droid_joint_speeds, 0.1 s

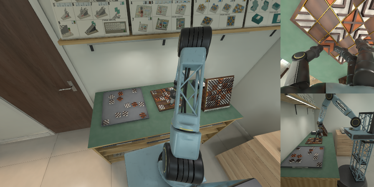R joints 21 43 -11 112 17 26 0, 583 -303 77, 0 0 -100, 70 -71 0, 33, tips 0 -25 176, 30 95 177, 0 31 177, -30 95 177. Torso joints 650. Base. Head -14 47. Camera 17 184 921, 66 -17 -73, -24 -97 0

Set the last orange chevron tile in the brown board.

[0.07, 0.06, 0.08, 0.01, 0.02, -0.07, -0.08, 0.88, 0.000, 0.000, 0.000, 0.000, 0.000, 0.000, 0.000, 0.000, 0.000, 0.000, 0.000, 0.000, 0.000, 0.000, 0.000, 0.00, 0.00, 0.00]
